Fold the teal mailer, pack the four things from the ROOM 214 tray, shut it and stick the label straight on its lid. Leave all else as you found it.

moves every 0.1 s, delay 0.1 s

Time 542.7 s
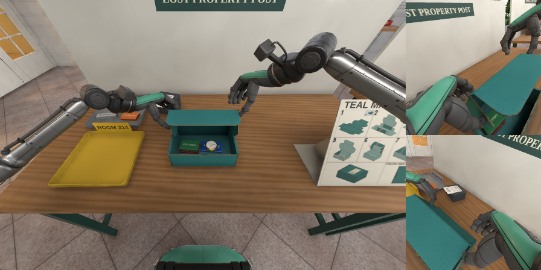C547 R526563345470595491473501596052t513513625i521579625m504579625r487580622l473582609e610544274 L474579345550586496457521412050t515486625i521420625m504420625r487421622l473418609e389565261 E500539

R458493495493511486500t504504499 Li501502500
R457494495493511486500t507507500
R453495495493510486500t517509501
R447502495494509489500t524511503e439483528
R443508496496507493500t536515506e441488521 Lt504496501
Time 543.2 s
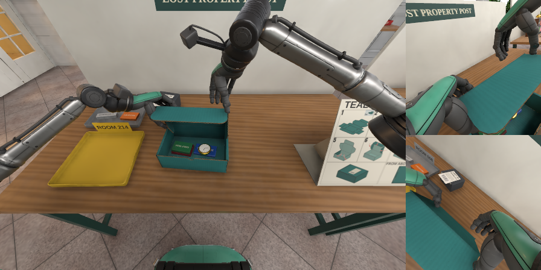C547 R509560342495598481493519598058t484507618i521579625m504579625r487580622l473582609e587536293 L472578346552586496457521412053t512489624i522421625m504420625r487421622l473418609e388564260 E500539

R457508496498505497500t544516507 Lt506494501i499499500
R486505499t513503500
Rt505499500
Rt501496500 Lt502498500
Rt499496501
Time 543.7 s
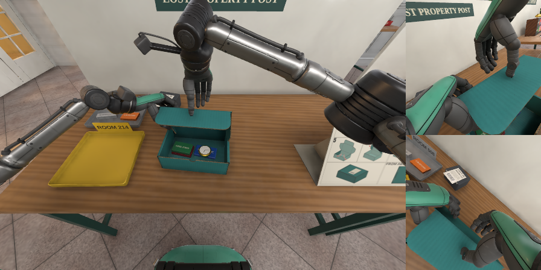C547 R493562341500597477501523597045t522519624i521579625m504579625r487580622l473582609e570533299 L474580345551586496457521412050t515485624i521420625m504420625r487421622l473418609e389565261 E500539

Rt498496501
R499501499500501500500t496497501 L498499500
R498503497498504500500t496498500 L493495501498504501500t500499500
R497506495496507500500t496498500 L486491502496507501500
R497507493495507501500t497498500 L485491501497508500500
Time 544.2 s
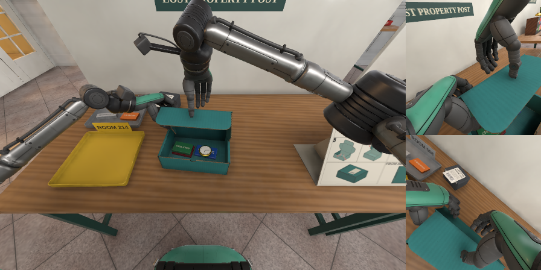C547 R493563340499597476503524597050t518515625i521579625m504579625r487580622l473582609e570533299 L473579345550586494455520413050t516485624i521421625m504420625r487421622l473418609e389564262 E500539

R496506492496506501500t498499500 L488495499498507500500
R497505492t499499500 L493499496500504500500t499500500
R499504492501501499500 L497501495
R500504491503500499500 L499504494502500500500t499501500
R499504490504500500500 L500505494503500499500t500501500
